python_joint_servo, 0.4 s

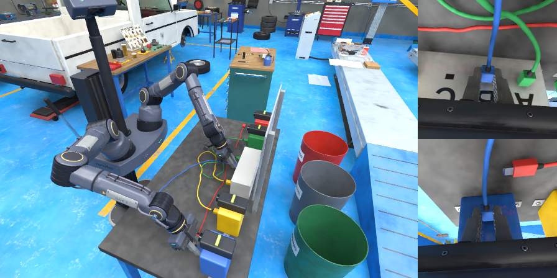R joints 56 58 55 74 -75 39 11, 644 -450 899, 57 0 -83, 0 100 0, 17. L joints -22 60 -2 80 -68 29 74, 645 10 898, 56 0 -83, 0 100 0, 17. Torso joints 539. Base. Camera 808 -784 1665, -28 75 -60, 93 36 0
right.servo_j([0.971, 1.017, 0.962, 1.285, -1.306, 0.676, 0.192])
right.gripper.move(0.017)
left.servo_j([-0.384, 1.048, -0.029, 1.403, -1.194, 0.500, 1.297])
left.gripper.move(0.017)
torso.move(0.539)
base.move(0.000, 0.000, 0.000)

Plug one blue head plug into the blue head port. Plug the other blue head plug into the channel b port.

right.servo_j([0.942, 1.039, 0.958, 1.239, -1.305, 0.680, 0.178])
right.gripper.move(0.000)
left.servo_j([-0.368, 1.071, -0.018, 1.353, -1.184, 0.506, 1.264])
left.gripper.move(0.000)
